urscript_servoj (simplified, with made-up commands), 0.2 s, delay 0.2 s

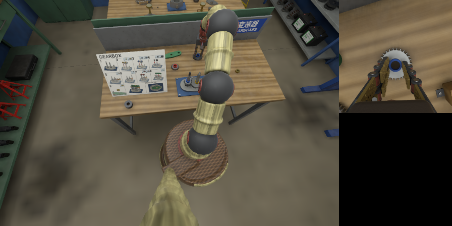R joints 36 42 22 63 0 44 0, 655 -457 40, 12 -9 -99, -59 -81 1, 30. Torso joints 196. Camera 28 159 842, 31 -17 -93, -47 -88 0
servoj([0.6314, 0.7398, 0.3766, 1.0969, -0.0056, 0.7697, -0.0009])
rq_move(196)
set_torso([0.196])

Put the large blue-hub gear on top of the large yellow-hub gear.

servoj([0.6325, 0.6537, 0.3817, 1.1569, -0.0029, 0.7868, -0.0042])
rq_move(255)
